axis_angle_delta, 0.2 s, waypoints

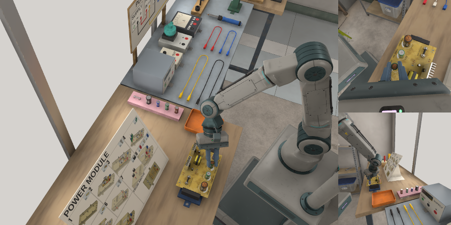R 296 310 79, -44 39 -81, 66 75 0, 17. Camera 115 844 1140, 35 -46 -82, -76 -65 5

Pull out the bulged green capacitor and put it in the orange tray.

position: 0.1 0.0 1.3; rotation: -0.02 0.02 -1.00 1.5; gripper: 0.0
